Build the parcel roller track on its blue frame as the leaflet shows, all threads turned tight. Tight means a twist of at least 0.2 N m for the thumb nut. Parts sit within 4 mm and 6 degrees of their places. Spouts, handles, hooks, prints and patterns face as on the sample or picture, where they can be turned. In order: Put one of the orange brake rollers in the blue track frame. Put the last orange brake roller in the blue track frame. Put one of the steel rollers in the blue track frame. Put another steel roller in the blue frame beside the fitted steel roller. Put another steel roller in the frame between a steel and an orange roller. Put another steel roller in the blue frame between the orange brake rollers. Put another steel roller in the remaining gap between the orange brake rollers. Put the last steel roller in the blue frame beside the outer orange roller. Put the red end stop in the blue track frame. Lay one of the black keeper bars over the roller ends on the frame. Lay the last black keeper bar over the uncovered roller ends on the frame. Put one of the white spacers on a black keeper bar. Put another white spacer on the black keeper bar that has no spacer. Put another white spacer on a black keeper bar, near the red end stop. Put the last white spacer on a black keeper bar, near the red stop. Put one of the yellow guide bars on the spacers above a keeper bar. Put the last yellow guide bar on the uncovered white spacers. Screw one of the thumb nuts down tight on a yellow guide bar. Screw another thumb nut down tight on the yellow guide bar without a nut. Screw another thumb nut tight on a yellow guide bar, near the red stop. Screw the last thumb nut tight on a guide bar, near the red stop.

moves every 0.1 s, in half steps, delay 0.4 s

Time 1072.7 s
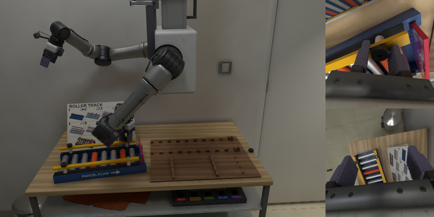C523 R352573583450587498496500600094e410576644 L445683577500600500593500464037e441629496

L501502502498392501500e556536513
L501500502500392500500
L500500500500390500500
L502500499500390500500
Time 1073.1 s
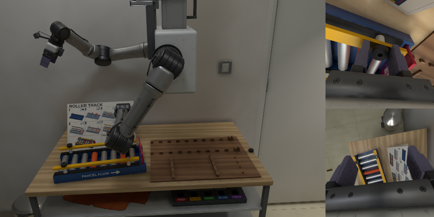C523 R352573583450587498496500600094e410576644 L445683577500600501590500544037e454639496

L502500501501392502500
L500500500499392502487e565524531
L500500500500392500500
L498500501500398500500
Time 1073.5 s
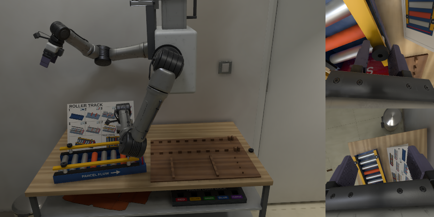C523 R352573583450587498496500600094e410576644 L445683577500600500529500596037e467646499

L500500500500436500500
hold
hold
hold
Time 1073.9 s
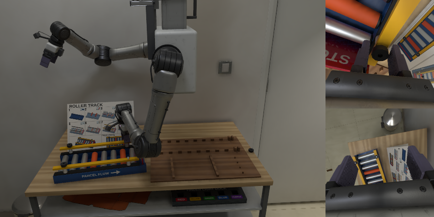C523 R352573583450587498496500600094e410576644 L445683577500600500450500586037e482652506

L502500499498500501495
hold
hold
L500500500500544500500e467492479
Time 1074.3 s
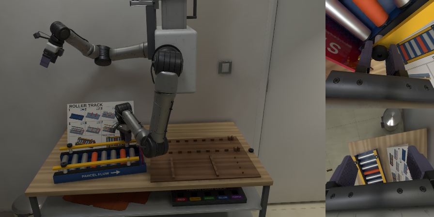C523 R352573583450587498496500600094e410576644 L445683577500600500427500569028e488653510

L500500500500586500500
L499500498500602500500
L500500500502602499500
L500500500500604500500e430474467
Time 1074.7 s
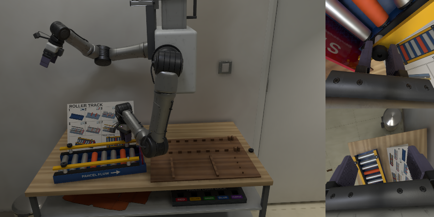C523 R352573583450587498496500600094e410576644 L445683577500600500430500571028e488653510

L500500500500604500500
L500500500500604500500
L500500500500604500500
L500500500500604500500
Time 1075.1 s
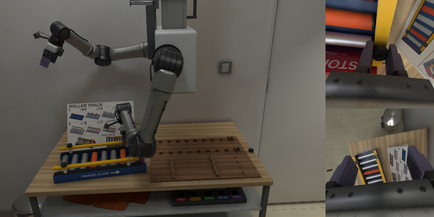C523 R352573583450587498496500600094e410576644 L445683577500600500497500600027e475650502

L500500500500602500500e436460488
L500500500500602500500
L500500500500602500500
L500500500500604500500
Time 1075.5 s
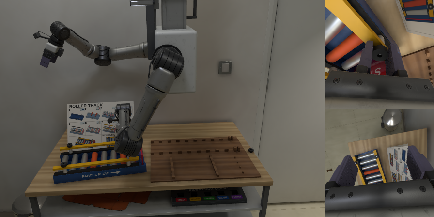C523 R352573583450587498496500600094e410576644 L445683577500600500568500573027e461643497

L500500500500604500500
L500500500500604500500
L500500500500604500500
L500500500500606500500
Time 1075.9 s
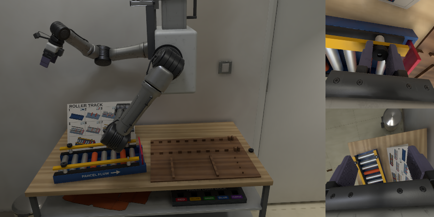C523 R352573583450587498496500600094e410576644 L445683577500600500600500505027e448635496

L502500499500608500500
L502500499500606500500
L502500501500604500500
L502500499500604500500
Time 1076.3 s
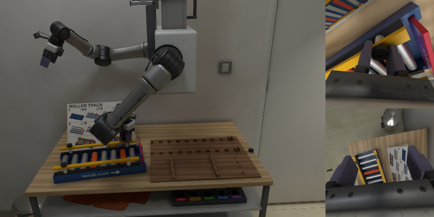C523 R352573583450587498496500600094e410576644 L445683577500600500576500435029e438626496

L500500500500608500500
L500498500500606500500
L500498500500604500500
L500498500500604500500
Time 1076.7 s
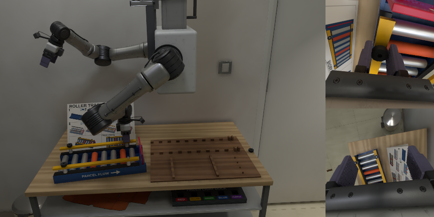C523 R352573583450587498496500600094e410576644 L445683577500600500510500400029e430616500

L500498500499598498500
L500498500500562500500
L500498500500524500500
hold
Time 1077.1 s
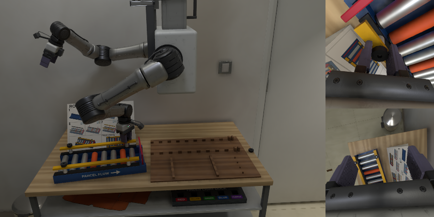C523 R352573583450587498496500600094e410576644 L445683577500600500437500422029e423606505

hold
hold
hold
hold
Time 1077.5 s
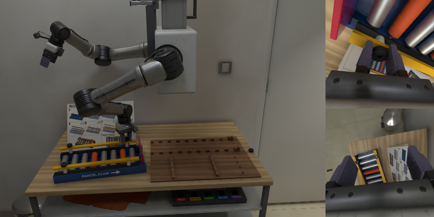C523 R352573583450587498496500600094e410576644 L445683577500600500413500451027e420600509

hold
hold
L498496501500538500500
L498496501500570500500
L499498502500554500500
L500498500500524500500
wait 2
L500498500500502500510
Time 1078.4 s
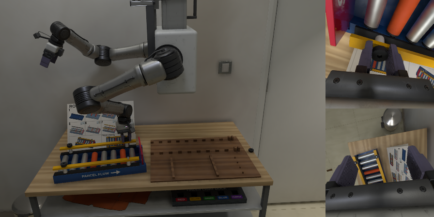C523 R352573583450587498496500600094e410576644 L445683577500600500404500473028e418597511

hold
hold
hold
hold
hold
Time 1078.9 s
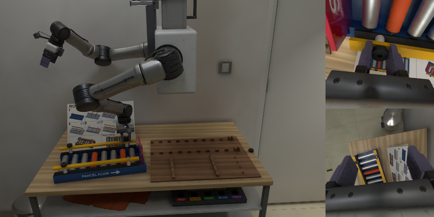C523 R352573583450587498496500600094e410576644 L445683577500600500402500483028e418595512

L500500500500478500500
L500498500500440500500
L501496498500412500500
L501496498500402500500
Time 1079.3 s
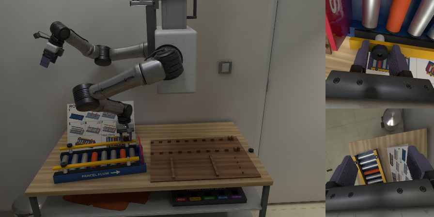C523 R352573583450587498496500600094e410576644 L445683577500600500401500483038e418595512

L500498500500400500500
L501498502500402500500
L500498500500402500500
L500498500500402500500
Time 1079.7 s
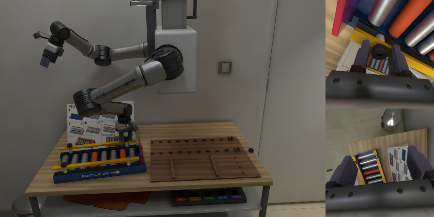C523 R352573583450587498496500600094e410576644 L445682577500600500420500440038e420600509

L500496500500402500500
L500496500500402500500
L500490500500422500500
L500476500500458500500
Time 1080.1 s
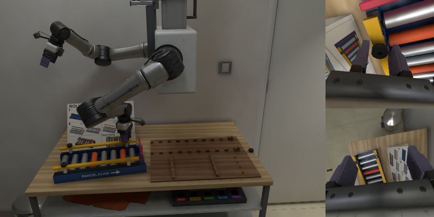C523 R352573583450587498496500600094e410576644 L445682577500600500482500402038e425609503

L506464500500478500500
L519462501498474501500
L546474501500466500500
L575494501500462500500
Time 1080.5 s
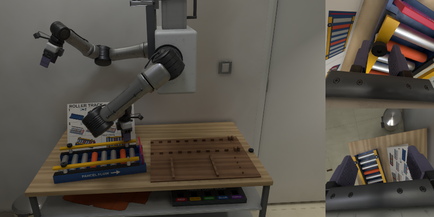C523 R352573583450587498496500600094e410576644 L445680577500600500543500410038e431618498

L596508499500462500500
L604512500500462500500e549552517
L609512501500462500500
L608512499500462500500
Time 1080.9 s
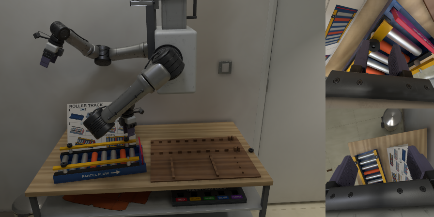C523 R352573583450587498496500600094e410576644 L452673577500600500561500421038e432619498

L610512498499462498500
L610512498499462498500
L609512501500462500506
L608512499500462500500
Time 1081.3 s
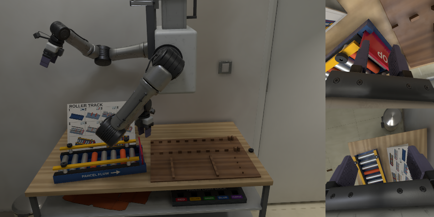C523 R352573583450587498496500600094e410576644 L475676577500600500581500442038e443631501

L608512499500462500500
L608512499500462500500
L608512499500462500500e596532513
L608512499500462500500e595526511
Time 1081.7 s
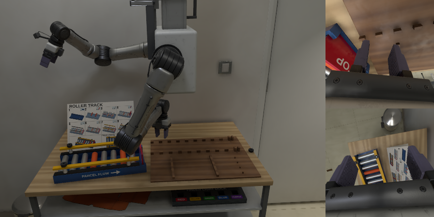C523 R352573583450587498496500600094e410576644 L498678577500600500595500468038e460643504

L608512499500462500500e600520508
L609512501499462498500e603514503
L608512499499462498500e601506501
L608512499500462500500e599502502
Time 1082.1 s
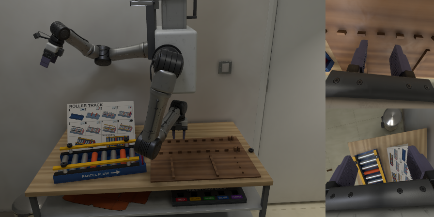C523 R352573583450587498496500600094e410576644 L522681577500600500600500496044e481652507

L608512499500462500500e598496500
L608512499500462500500e598490500
L608512499500462500500e610482490
L608512499502462499500e617474486
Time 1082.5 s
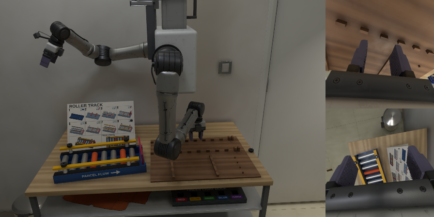C523 R352573583450587498496500600094e410576644 L546684577500600500597500525044e503655508

L610512497500464500500e604470492
L608512499500464500500e589466505
L607510502502462499500e581464511
L606510500502462499500e577462515
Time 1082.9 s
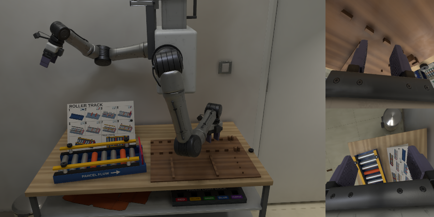C523 R352573583450587498496500600094e410576644 L569686577500600500586500552044e525653507

L608512497500462500500e575460519
L608514499499462498500e571456527
L599514502501462498500e562454532
L584518500502462499500e551456533
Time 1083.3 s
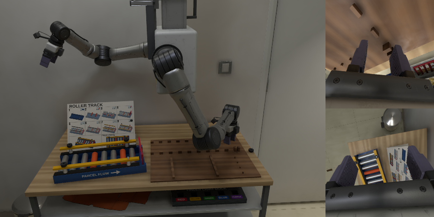C523 R352573583450587498496500600094e410576644 L593689577499600500568500574044e546645508

L560520499500464500500
L534516500499470498500
L513510500499480498500
hold
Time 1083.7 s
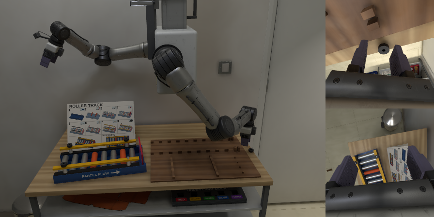C523 R352573583450587498496500600094e410576644 L615692576500600500544500590044e562636513

L500502500500498500500
hold
hold
hold
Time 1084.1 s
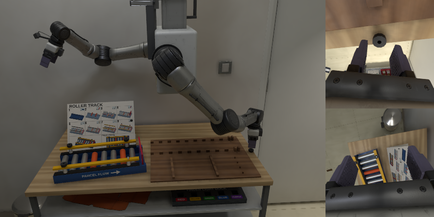C523 R352573583450587498496500600094e410576644 L622695576500600500526500596044e568630518

hold
hold
hold
L499502498
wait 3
L500512500
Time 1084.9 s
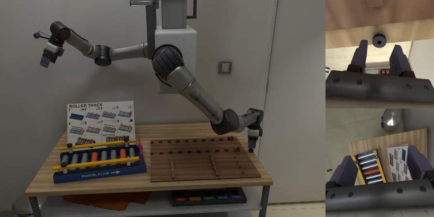C523 R352573583450587498496500600094e410576644 L622695576500600500526500597044e568630518

L500524500
L501532502
L501534502
L500528500
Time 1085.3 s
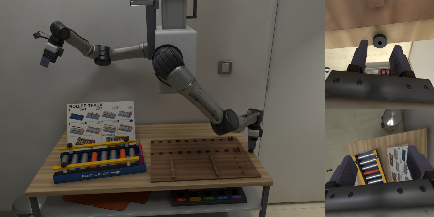C523 R352573583450587498496500600094e410576644 L622696576500600500526500597044e568630518

L499520498
L500510500
hold
hold
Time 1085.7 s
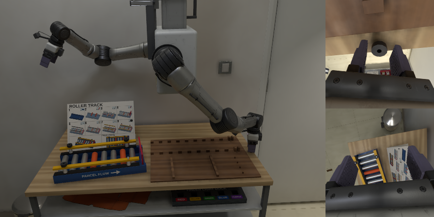C523 R352573583450587498496500600094e410576644 L622703576500600500526500597044e567630521

L500500500500500500480
hold
L500502500
hold
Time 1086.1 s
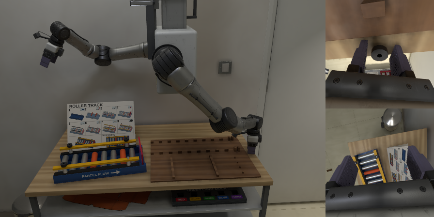C523 R352573583450587498496500600094e410576644 L622705576500600500526500597044e567630523

hold
hold
hold
hold
L500480500500496500500
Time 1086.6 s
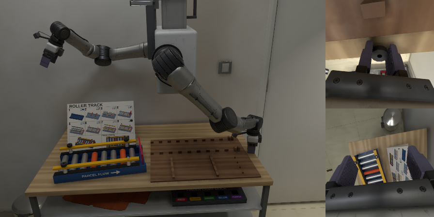C523 R352573583450587498496500600094e410576644 L622705576500600500526500597027e567630523

L500458500500492500500
L499438498500482500500e505502467
L493428496500472500500
L469442493500466500500
L445462485500464500500
L417482479501464502500e472526435
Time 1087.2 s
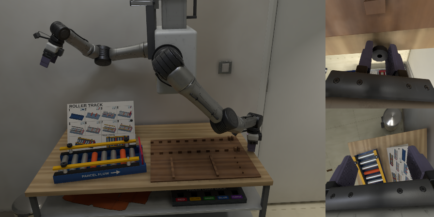C523 R352573583450587498496500600094e410576644 L622700576500600500523500597027e568630520

L400488473501464502500e463528432
L393492471500464500500e461524432
L393492471498464501500e462518436
L391492472499466502500e463516440
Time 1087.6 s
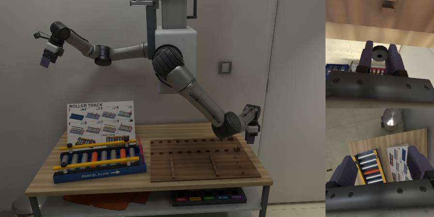C523 R352573583450587498496500600094e410576644 L616688574501600500500500600027e567632509

L391492472501466502500e466512443
L391494472501464502500e468508447
L393492471500464500500e467506451
L393492471500464500500e468504455
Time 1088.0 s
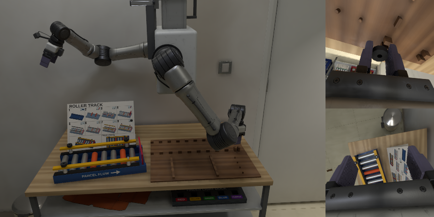C523 R352573583450587498496500600094e410576644 L597686569501600500476500597027e559637495

L391492472499466502500e470504461
L391492472499466502500e471504465
L394492473501464502500e470502469
L393490471500464500500e471502471
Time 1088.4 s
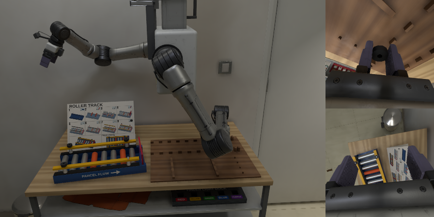C523 R352573583450587498496500600094e410576644 L571683562501600500449500586027e552639483

L393490471500466500500e472504477
L393492471500466500500e471506481
L396492473498466501500e468506484
L394490473499466502500e467506489
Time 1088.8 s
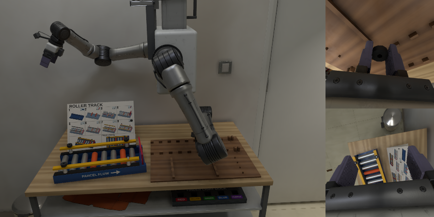C523 R352573583450587498496500600094e410576644 L547681556500600500428500569027e545639475

L394490473501464502500e469508493
L393490471500464500500e465512496
L393490471500466500500e465514500
L391490472500466500500e462514505
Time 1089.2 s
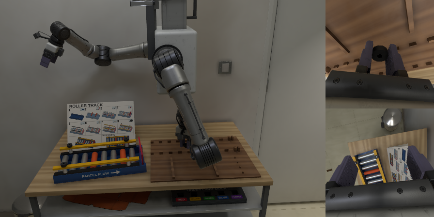C523 R352573583450587498496500600094e410576644 L524679550501600500413501548027e539640470

L393490471498464501500e461514510
L394492473499464502500e458516513
L394496473501466502500e456516515
L393496471500466500500e453518518
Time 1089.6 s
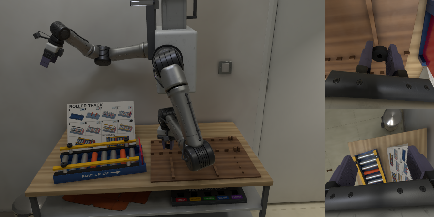C523 R352573583450587498496500600094e410576644 L501677544500600500403500524027e531643469

L396496473500466500500e452516523
L405498476500466500500e457514523
L421498480498466501500e466512525
L447500484498470501500e479510521
